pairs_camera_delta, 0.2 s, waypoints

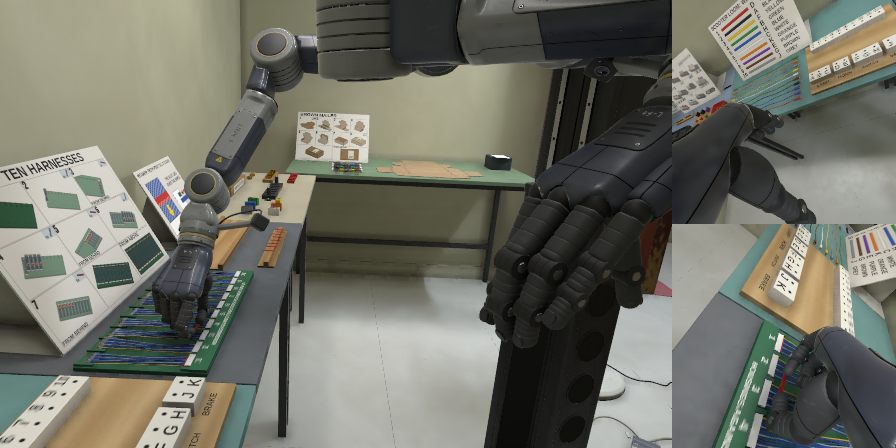R -231 175 750, -4 96 29, -13 28 -95, 11, tips 17 27 107, 18 64 108, 6 43 73, -10 40 64, -21 39 58. L 163 54 324, -4 96 28, 94 -6 33, 96, tips 15 12 123, 21 -106 124, 4 -106 125, -13 -107 122, -28 -104 102. Base. Camera 411, 4 -96 -28

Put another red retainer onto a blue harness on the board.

R: position x=-4 y=+12 z=-21 rotation rx=+0.3 ry=-5.0 rz=-1.6 grip=-1 thumb thumb_x=+0 thumb_y=+0 thumb_z=+0 index index_x=+0 index_y=-1 index_z=-1 middle middle_x=+0 middle_y=+0 middle_z=+1 ring ring_x=+0 ring_y=+0 ring_z=+1 little little_x=+0 little_y=+0 little_z=+0 | L: position x=+0 y=+0 z=+0
